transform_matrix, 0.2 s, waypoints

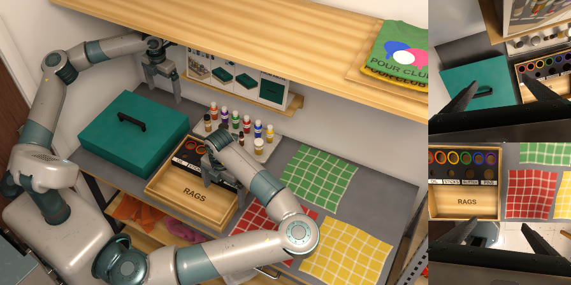R 476 -210 197, 0 -1 -100, 0 -100 1, 128. L 686 233 249, 0 -1 -100, 0 -100 1, 128. Base. Camera -116 -733 1404, 47 43 -77, 61 -79 -7
right matrix: 1.000 0.000 -0.002 0.476 0.000 -1.000 -0.006 -0.210 -0.002 0.006 -1.000 0.197; gripper: 0.128
left matrix: 1.000 0.002 -0.002 0.686 0.002 -1.000 -0.006 0.233 -0.002 0.006 -1.000 0.249; gripper: 0.128
base: 0.000 0.000 0.000

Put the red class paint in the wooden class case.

right matrix: 1.000 -0.001 -0.002 0.476 -0.001 -1.000 -0.002 -0.215 -0.002 0.002 -1.000 0.195
left matrix: 1.000 0.001 -0.002 0.687 0.001 -1.000 -0.002 0.228 -0.002 0.002 -1.000 0.250
base: 0.003 -0.038 0.017
